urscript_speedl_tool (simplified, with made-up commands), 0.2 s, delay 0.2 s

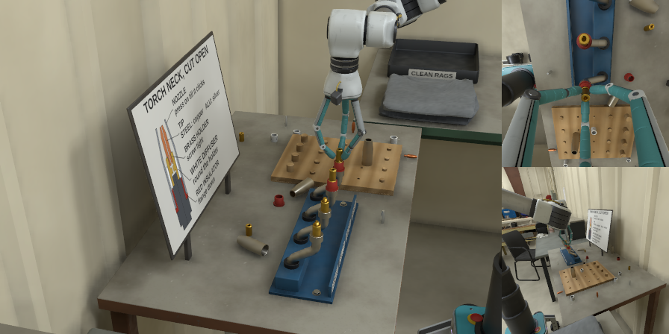R 184 700 1339, -1 100 1, -68 -2 73, 17, tips 0 -13 200, 13 8 199, -14 8 199. Base. Camera 869, -1 48 88, 100 2 0

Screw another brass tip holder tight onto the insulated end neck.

speedl(in_tool([-0.003, -0.004, -0.002, 0.00, 0.03, -2.21]), a=5)
rq_move(225)
set_thumb([0.000, 0.000, 0.000])
set_index([0.000, 0.000, 0.000])
set_middle([0.005, -0.002, -0.001])
set_base([0.000, 0.000, 0.00])
